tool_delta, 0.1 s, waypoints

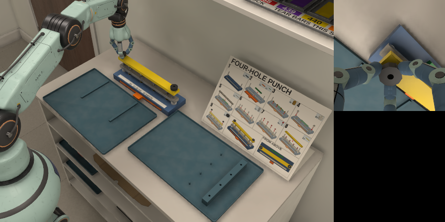R -203 993 1300, 1 100 0, 86 -1 -51, 25, tips 0 -19 146, 18 11 146, -17 11 147. Base. Camera 1125, 0 73 69, 100 0 0

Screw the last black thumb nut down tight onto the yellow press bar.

R502500499500500576485t501511495i484491492m516491492 B500500500
